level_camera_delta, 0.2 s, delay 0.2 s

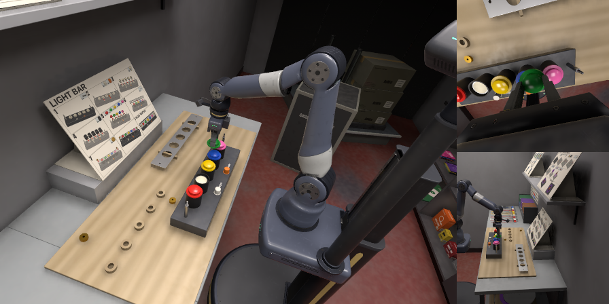R 50 618 810, 1 100 1, 20 -1 98, 40. Base. Camera 795, 11 63 77, 99 -17 0

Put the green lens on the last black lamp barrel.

R479500399499500500486 B500500500
